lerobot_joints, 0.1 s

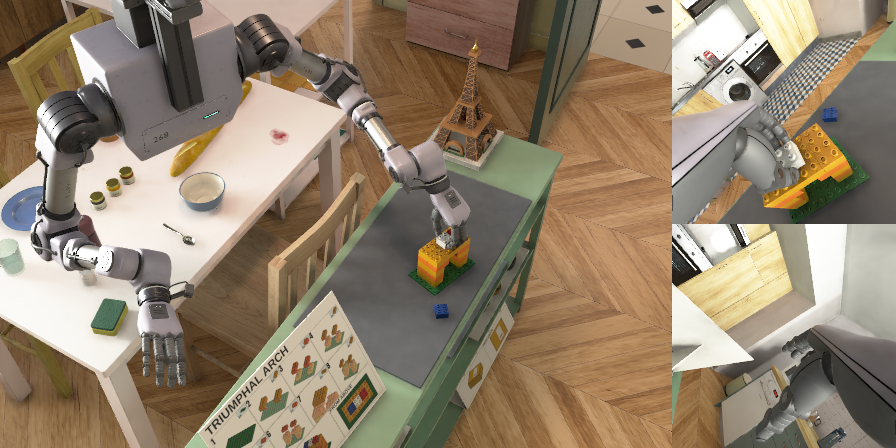R joints -17 17 137 152 53 -161, 454 -291 1104, 54 -45 -71, 79 -1 61, 96, tips 15 -12 123, 26 105 124, 5 106 125, -16 106 122, -40 102 103. L joints -19 45 101 34 -41 17, 405 493 921, 2 -3 -100, -100 -6 -2, 30, tips 14 -22 124, 22 -67 125, 5 -66 124, -12 -43 56, -28 -40 51. Torso joints 603. Base. Camera 1311 -482 2356, -57 40 -72, 60 80 -3
{"right_j1.pos": -17.1, "right_j2.pos": 17.2, "right_j3.pos": 137.5, "right_j4.pos": 152.5, "right_j5.pos": 53.1, "right_j6.pos": -160.7, "right_grip.pos": 100, "right_thumb_x.pos": 15.0, "right_thumb_y.pos": -12.1, "right_thumb_z.pos": 123.1, "right_index_x.pos": 25.9, "right_index_y.pos": 105.4, "right_index_z.pos": 124.4, "right_middle_x.pos": 5.0, "right_middle_y.pos": 106.3, "right_middle_z.pos": 125.3, "right_ring_x.pos": -16.1, "right_ring_y.pos": 106.2, "right_ring_z.pos": 121.7, "right_little_x.pos": -39.7, "right_little_y.pos": 102.0, "right_little_z.pos": 103.2, "left_j1.pos": -19.4, "left_j2.pos": 45.1, "left_j3.pos": 101.2, "left_j4.pos": 34.2, "left_j5.pos": -41.4, "left_j6.pos": 16.9, "left_grip.pos": 31, "left_thumb_x.pos": 14.4, "left_thumb_y.pos": -22.2, "left_thumb_z.pos": 124.1, "left_index_x.pos": 22.3, "left_index_y.pos": -67.2, "left_index_z.pos": 124.8, "left_middle_x.pos": 5.0, "left_middle_y.pos": -66.5, "left_middle_z.pos": 124.1, "left_ring_x.pos": -11.8, "left_ring_y.pos": -42.7, "left_ring_z.pos": 55.6, "left_little_x.pos": -27.7, "left_little_y.pos": -39.9, "left_little_z.pos": 51.2, "t1.pos": 603.4, "forward.pos": 0.0, "left.pos": 0.0, "turn_left.pos": 0.0}

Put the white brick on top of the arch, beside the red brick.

{"right_j1.pos": -17.1, "right_j2.pos": 17.1, "right_j3.pos": 137.4, "right_j4.pos": 152.4, "right_j5.pos": 53.0, "right_j6.pos": -160.7, "right_grip.pos": 100, "right_thumb_x.pos": 15.0, "right_thumb_y.pos": -12.0, "right_thumb_z.pos": 123.1, "right_index_x.pos": 25.9, "right_index_y.pos": 105.4, "right_index_z.pos": 124.4, "right_middle_x.pos": 5.0, "right_middle_y.pos": 106.3, "right_middle_z.pos": 125.3, "right_ring_x.pos": -16.1, "right_ring_y.pos": 106.2, "right_ring_z.pos": 121.8, "right_little_x.pos": -39.7, "right_little_y.pos": 102.0, "right_little_z.pos": 103.2, "left_j1.pos": -19.0, "left_j2.pos": 43.7, "left_j3.pos": 102.1, "left_j4.pos": 29.4, "left_j5.pos": -44.3, "left_j6.pos": 20.2, "left_grip.pos": 33, "left_thumb_x.pos": 14.3, "left_thumb_y.pos": -20.2, "left_thumb_z.pos": 123.6, "left_index_x.pos": 22.3, "left_index_y.pos": -70.2, "left_index_z.pos": 124.8, "left_middle_x.pos": 5.0, "left_middle_y.pos": -68.9, "left_middle_z.pos": 124.1, "left_ring_x.pos": -11.6, "left_ring_y.pos": -42.2, "left_ring_z.pos": 55.8, "left_little_x.pos": -27.3, "left_little_y.pos": -39.5, "left_little_z.pos": 51.5, "t1.pos": 603.7, "forward.pos": 0.0, "left.pos": 0.0, "turn_left.pos": 0.0}
